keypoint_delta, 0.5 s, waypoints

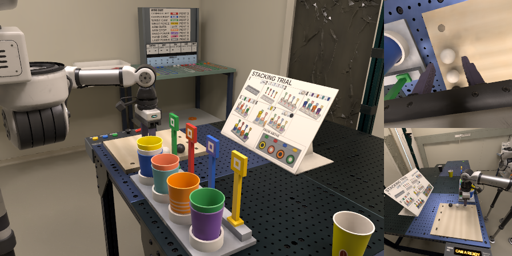R -143 410 976, 0 100 0, -50 0 87, 52. Base. Camera 492, 0 35 94, 100 -1 0

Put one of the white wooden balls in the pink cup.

R499542498501500501501500501 B500500500
